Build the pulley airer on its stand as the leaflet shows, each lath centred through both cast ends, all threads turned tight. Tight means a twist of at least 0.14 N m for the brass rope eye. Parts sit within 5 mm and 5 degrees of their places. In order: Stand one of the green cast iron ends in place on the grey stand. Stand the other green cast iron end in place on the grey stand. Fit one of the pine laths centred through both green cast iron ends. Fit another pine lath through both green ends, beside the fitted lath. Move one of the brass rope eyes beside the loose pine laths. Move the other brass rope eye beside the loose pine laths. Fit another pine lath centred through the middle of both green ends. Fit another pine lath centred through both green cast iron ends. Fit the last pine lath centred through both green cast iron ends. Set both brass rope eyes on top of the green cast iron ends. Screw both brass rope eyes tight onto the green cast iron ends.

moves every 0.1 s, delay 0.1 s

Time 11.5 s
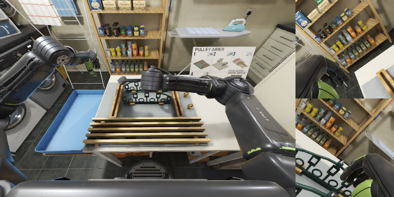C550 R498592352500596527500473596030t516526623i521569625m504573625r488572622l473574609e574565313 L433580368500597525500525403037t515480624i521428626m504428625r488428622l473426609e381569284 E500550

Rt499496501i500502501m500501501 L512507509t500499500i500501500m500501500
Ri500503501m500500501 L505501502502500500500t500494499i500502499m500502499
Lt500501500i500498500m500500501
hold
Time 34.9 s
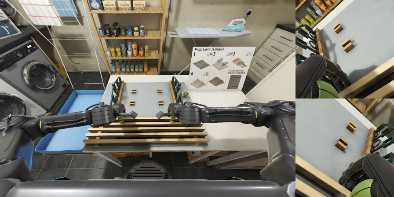C550 R531625321500600498498502600016t515533624i521563625m504563625r488564621l472566610e608572292 L463626321499600496501496400016t515468624i521437626m504437625r487436622l473434609e388584285 E500550

R500501498 L500501498t500502501
Rt500496501 Lt499503501
Rt500502501i500495500m500495500r500496500l500494500 Lt499498501i500506500m500504501r500506500l500505500
Rt500503501 Lt500497500m500504500
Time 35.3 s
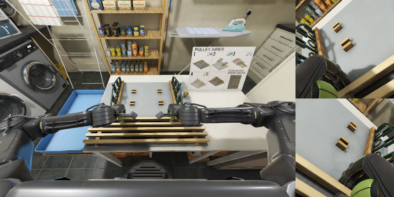C550 R531626321500600498498502600014t515533624i521562625m504562625r488564621l472565610e608572291 L463627321499600496501496400014t515467624i521438626m504437625r487438622l473435609e388584285 E500550

Rt500503500i500495500m500495500r500496500l500494500 Lt500496500i500507499m500505500r500506499l500505500
Ri500499499m500499499r500493500l500495500 Lt500500499i500501499m500506500r500502499l500505500
Rt500507498i500497499m500498499 Lt500499500i500503499m500501500l500506500
Rt501512496i500495498m500497498r500496500 Lt501494498i500505499m500500499l500506500
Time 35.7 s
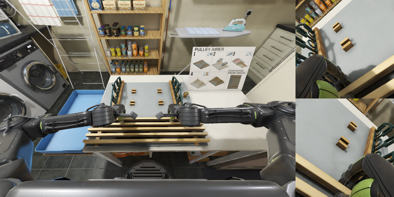C550 R531626321500600498498502600011t515534625i521559625m504559625r488558622l472557610e608572291 L463627321499600496501496400010t515467624i521441626m504442626r487442622l473442609e388584285 E500550

Rt501514495i500494498r500498499 Lt501488497i500507498m500501498
Rr500497499 Lt502485495i500508497m500503498
Rt501514496m500496499l500499500 Lr501502500
hold
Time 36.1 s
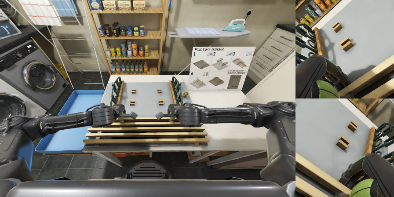C550 R531626321500600498498502600009t515535624i521559625m504559625r487558622l472557610e608572292 L463627321499600496501496400009t515465624i521442626m504441625r487441622l473445609e388584285 E500550

Lt501487496
Lr500503499
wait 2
R500496499 L500495499
R501491499 L501491499
R504483500 L504484500501499499500e503493508
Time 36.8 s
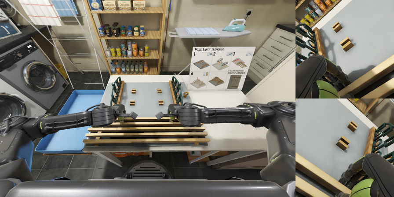C550 R531625321500600498498502600009t515535625i521559625m504559626r487558622l472556610e608572292 L463626321499600496501496400009t515465624i522442626m504441625r487442622l473446609e388584285 E500550

R509477500500500499500 L509479500
R520472500500500498500 L520477500500500498500
R532470501500500497500 L532477500500500497500
R542469502500500496500r501496498 L543477501500500496500
